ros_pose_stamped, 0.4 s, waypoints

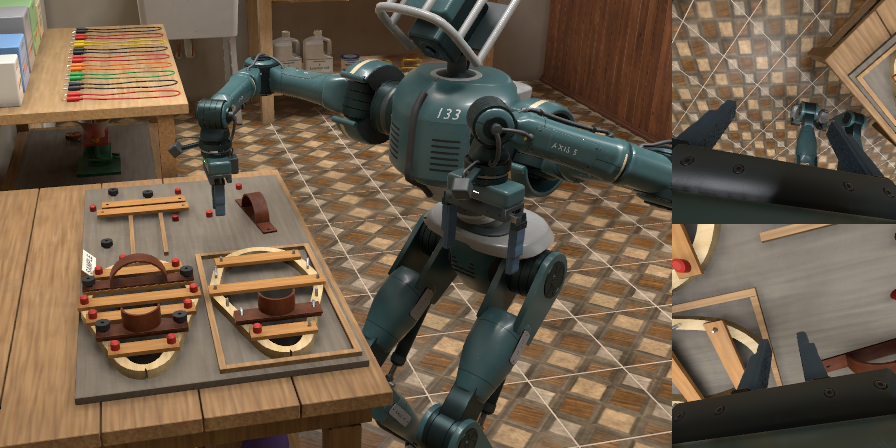R 343 -381 116, 1 1 -100, -47 -88 -1, 32. L 380 342 274, 0 0 -100, 0 -100 0, 110. Base. Camera 1371 1055 855, -63 -66 -41, -72 69 0
right_pose: {position: {x: 0.3432, y: -0.3814, z: 0.1160}, orientation: {x: -0.970, y: 0.244, z: -0.002, w: 0.004}}
right_gripper: {position: 0.0316}
left_pose: {position: {x: 0.3802, y: 0.3423, z: 0.2741}, orientation: {x: 1.000, y: 0.000, z: 0.001, w: 0.002}}
left_gripper: {position: 0.1100}
base: {forward: 0.0000, left: 0.0000, turn_left: 0.000}

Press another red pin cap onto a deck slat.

right_pose: {position: {x: 0.2729, y: -0.5139, z: 0.1049}, orientation: {x: -0.970, y: 0.245, z: -0.002, w: -0.003}}
left_pose: {position: {x: 0.3800, y: 0.3423, z: 0.2741}, orientation: {x: 1.000, y: 0.000, z: 0.002, w: 0.001}}
base: {forward: -0.0001, left: -0.0001, turn_left: 0.000}
